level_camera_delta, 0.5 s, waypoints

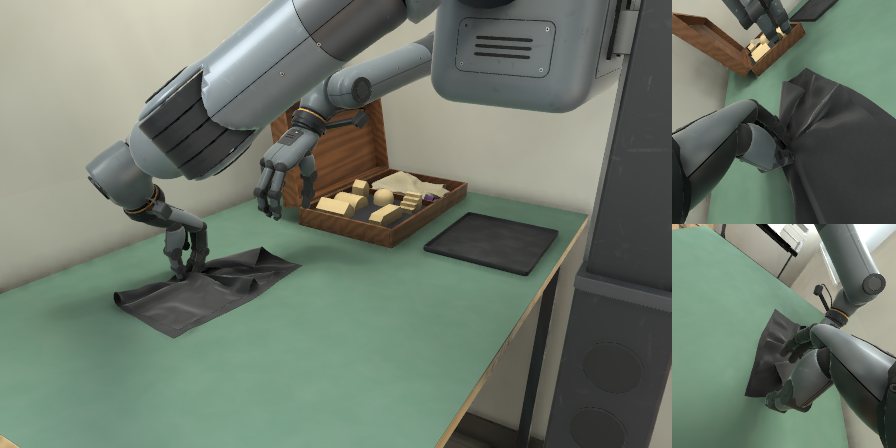R -70 325 975, 1 100 1, -69 1 -73, 60, tips 17 8 124, 27 85 124, 6 85 124, -13 40 66. L -241 427 908, 1 100 0, -54 1 -84, 7, tips 17 -36 124, 25 -60 125, 6 -58 125, -13 -41 66. Base. Camera 1224, 1 34 94, 100 -4 0

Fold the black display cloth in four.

R499501501500500500499t500501500i500500500m500500500r500501500 L500503499500500500493t504470486i499517493m500515492r500500495 B500500500
